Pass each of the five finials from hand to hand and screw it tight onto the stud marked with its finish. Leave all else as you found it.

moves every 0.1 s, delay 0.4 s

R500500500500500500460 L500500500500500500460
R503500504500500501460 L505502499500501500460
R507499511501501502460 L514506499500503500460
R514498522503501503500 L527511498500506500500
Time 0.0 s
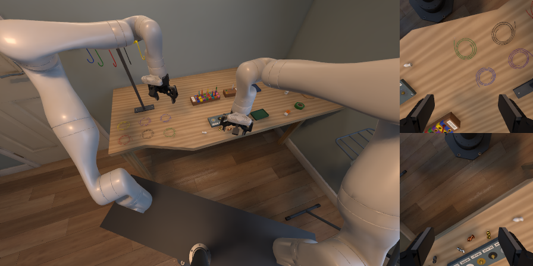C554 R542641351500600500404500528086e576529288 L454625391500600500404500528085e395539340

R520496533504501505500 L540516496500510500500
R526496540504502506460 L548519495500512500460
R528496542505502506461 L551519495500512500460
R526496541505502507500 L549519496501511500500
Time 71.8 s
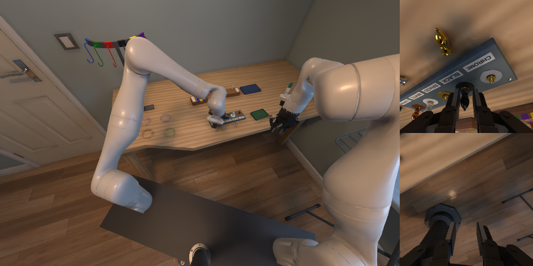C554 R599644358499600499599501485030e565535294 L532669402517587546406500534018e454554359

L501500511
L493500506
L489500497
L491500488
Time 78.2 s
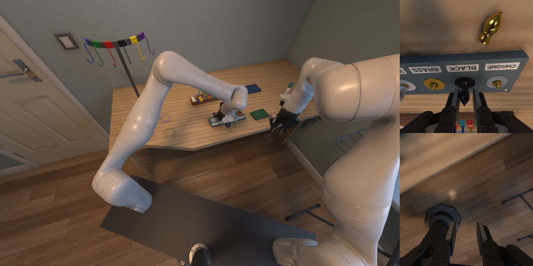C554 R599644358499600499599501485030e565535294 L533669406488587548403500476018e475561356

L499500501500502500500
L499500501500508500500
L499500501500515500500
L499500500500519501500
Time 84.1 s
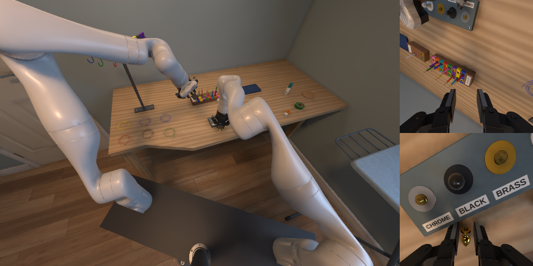C554 R533676389500600500599500484021e536574313 L488625406524585548424547454031e411525325

hold
R500491500501502502500 L503501500499497498500
R500483500502505504500 L506501500498493496500
R500478502503509507500 L509501498497490493500
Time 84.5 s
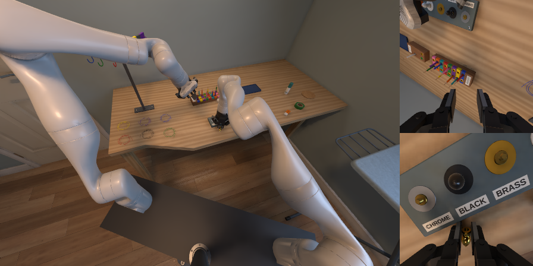C554 R533676389500600500599500484013e536574313 L488625406524585548424547454031e411525325

R501481501502512509500 L511502498497487491500
R502484503502513510500e511483495 L513504498496486491500e511499501
R502488503502513511500e512485496 L515503498496485490500e511499502
R502492503502513512500e514486497 L513504498496484490500
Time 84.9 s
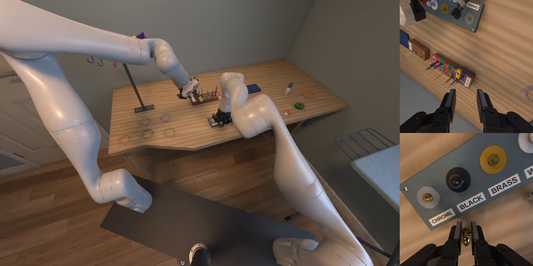C554 R533670389494600503597507477013e538568311 L490625405524585547432550446031e413525325

R504493503501513512500e516486498 L514503497496485490500
R503493503501513512500 L514502498496486490500
R502495503500513512500 L513503498495486490500
R503494503499513512500 L514503498495485490500
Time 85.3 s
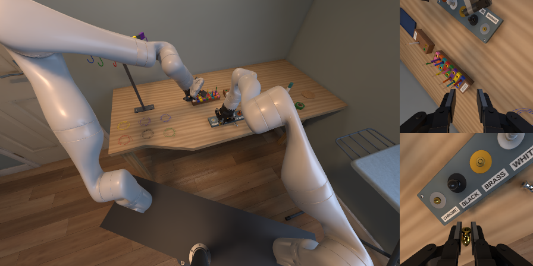C554 R534665390481598507589521460013e542562310 L496627405526584548452554431031e417524326

R503494504499513512500 L514503498496485490500
R502495503499512513500 L514503498496486490500
R502495503499512513500 L513503498495486490500
R504494504498512513500 L513503498495485490500
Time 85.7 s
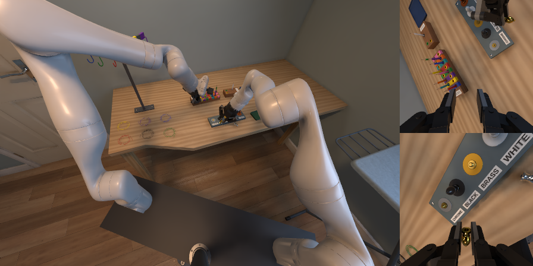C554 R535662392464592514572538441013e551556310 L503628404528583548481553418031e424524325

R503494503497511514500 L514503497495485490500
R503496502497511514500 L514503497495486490500
R503495502497511514500 L513503498495486490500
R502495503496510514500 L514503498495486490500
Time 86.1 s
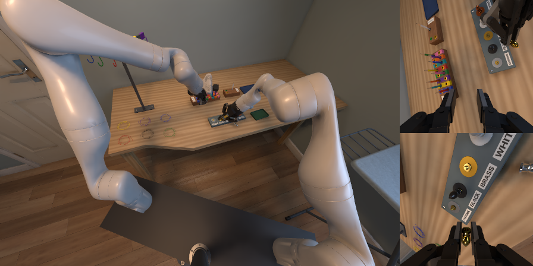C554 R536659393450584521551548429013e559553311 L509630403530582548509548413031e430523325

R503495503495509514500 L514503498495485489500
R503495503495509514500e516506508 L514503498495485490500
R503495503495509514500 L513503498495486490500
R503495503495509515500 L514503498495486490500
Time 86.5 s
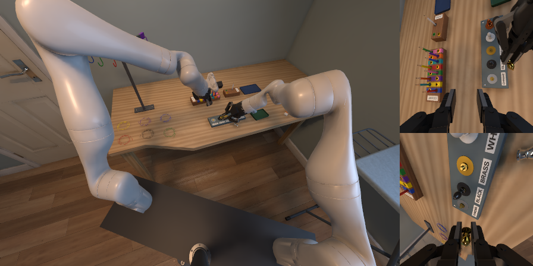C554 R537658394438574525530552420013e566552313 L514631402531582548533539414031e434523325

R504495503494508515500 L513504498494486490500
R504495503494508515500 L515503497494486489500
R503495503494507515500 L513503498494486490500
R503495503493506515500 L514503498495486490500
